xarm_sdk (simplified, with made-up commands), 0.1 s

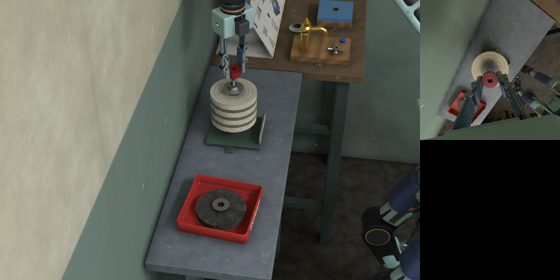R 599 -112 1079, 0 0 -100, -79 -62 0, 38. Base. Camera 530 1445 2164, 7 -76 -65, -100 -6 -3
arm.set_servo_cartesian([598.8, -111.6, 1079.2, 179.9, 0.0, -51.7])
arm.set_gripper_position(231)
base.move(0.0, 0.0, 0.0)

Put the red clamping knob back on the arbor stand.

arm.set_servo_cartesian([599.1, -112.0, 1074.7, 179.9, 0.0, -51.8])
arm.set_gripper_position(162)
base.move(-0.1, 0.0, 0.0)
